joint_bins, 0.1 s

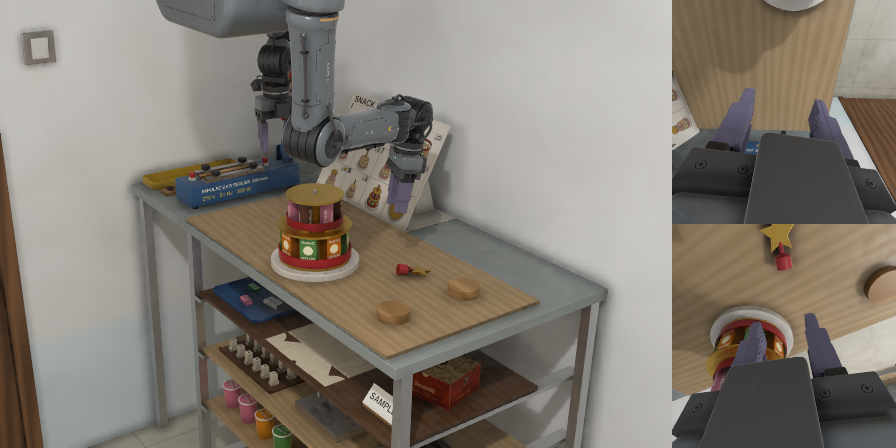R joints -2 -5 -20 90 3 -96 37, 370 -78 190, -14 5 -99, -34 -94 0, 44. L joints 69 58 -117 124 -56 -34 49, 261 263 259, 1 0 -100, -99 17 -1, 60. Torso joints 786. Base. Camera -851 -1588 935, 53 76 -38, 82 -57 1

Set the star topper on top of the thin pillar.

132 127 131 110 127 142 126 119 128 128 128 128 128 128 128 163 128 128 128 128
